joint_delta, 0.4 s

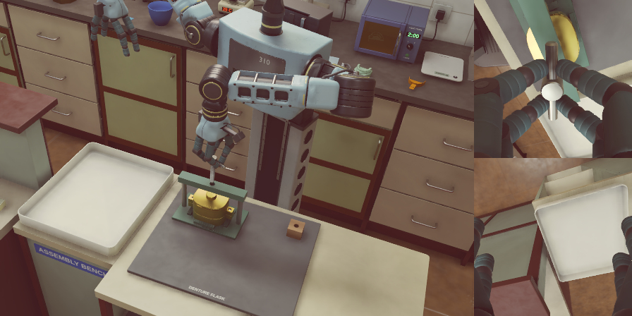R joints 2 133 24 104 -41 98 117, 367 -311 377, 0 0 -100, 0 100 0, 112, tips 19 -66 131, 19 66 131, -19 66 131, -19 -66 131. L joints 122 34 -107 104 -64 86 59, 434 104 225, -1 0 -100, 100 -9 -1, 3, tips 19 9 130, 19 -11 131, -19 -10 131, -19 10 131. Torso joints 698. Base. Camera 1216 701 1036, -64 -43 -63, -60 80 7

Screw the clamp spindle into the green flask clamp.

L491502496502496494498497t500485492i500523487m500522488r500478488 B500500500
